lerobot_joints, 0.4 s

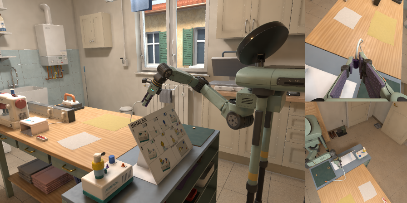R joints 25 114 -65 101 -94 96 50, 726 249 1077, 56 10 -82, 42 -89 18, 14. Torso joints 575. Base. Camera -76 1161 1382, 61 -75 -24, -78 -62 -3
{"j1.pos": 25.5, "j2.pos": 114.0, "j3.pos": -65.0, "j4.pos": 100.9, "j5.pos": -94.1, "j6.pos": 96.3, "j7.pos": 50.0, "grip.pos": 11, "t1.pos": 574.6, "forward.pos": 0.0, "left.pos": 0.0, "turn_left.pos": 0.0}

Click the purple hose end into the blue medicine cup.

{"j1.pos": 7.3, "j2.pos": 115.6, "j3.pos": -71.4, "j4.pos": 92.3, "j5.pos": -106.4, "j6.pos": 99.9, "j7.pos": 47.5, "grip.pos": 0, "t1.pos": 574.6, "forward.pos": 0.0, "left.pos": 0.2, "turn_left.pos": 0.0}
